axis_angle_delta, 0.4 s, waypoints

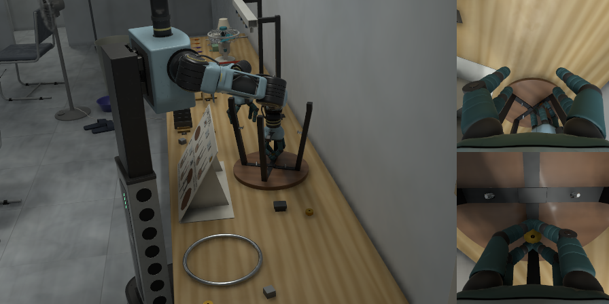R 450 -24 43, 0 0 -100, -77 64 0, 0, tips 20 -2 129, 19 4 129, -19 3 129, -19 -3 129. L 394 148 145, 0 0 -100, 100 9 0, 70, tips 18 43 131, 19 -43 131, -19 -43 131, -19 43 131. Base. Camera -382 -1700 1025, 32 83 -46, 92 -38 -5

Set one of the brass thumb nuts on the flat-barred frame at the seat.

right position: 0.0 0.0 0.0; gripper: 3.6; thumb: -0.1 -2.5 0.1; index: 0.0 2.3 0.1; middle: 0.0 2.6 0.2; ring: 0.0 -2.5 0.2
left position: 0.0 0.0 0.0; rotation: 0.98 0.20 0.02 0.1; gripper: 7.0; thumb: 0.0 0.0 0.0; index: 0.0 0.0 0.0; middle: 0.0 0.0 0.0; ring: 0.0 0.0 0.0
base: 0.0 0.0 0.0
